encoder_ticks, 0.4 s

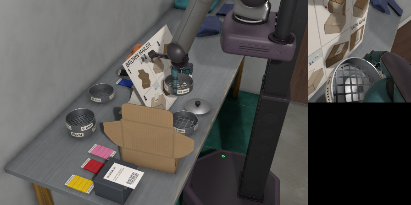R joints -70 59 -21 114 -6 40 147, 294 166 165, 0 0 -100, 4 -100 0, 96, tips 14 -15 121, 22 114 119, 4 113 123, -12 110 120, -28 105 102. Torso joints 900. Base. Camera 35 1350 956, 24 -77 -59, -96 -29 -1
1249,2714,1808,3343,1982,2503,3721,96,14,-15,121,22,114,119,4,113,123,-12,110,120,-28,105,102,900,0,0,2048

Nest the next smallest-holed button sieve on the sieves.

1180,2700,1801,3224,1888,2568,3633,96,12,4,124,21,100,124,4,99,125,-11,103,123,-28,105,102,900,0,0,2048
